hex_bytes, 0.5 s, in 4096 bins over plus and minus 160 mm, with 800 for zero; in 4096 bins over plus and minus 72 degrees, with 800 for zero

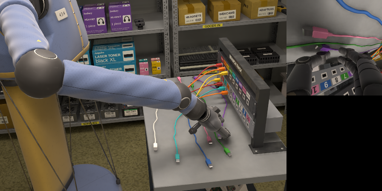R 252 773 1093, 49 69 53, -42 -35 84, 23, tips 0 -23 177, 15 22 178, -15 22 178. Base. Camera 802, -3 49 87, 100 7 0

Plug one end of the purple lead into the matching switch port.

7E98257C9800800800D77800800800800800800800800800800800800
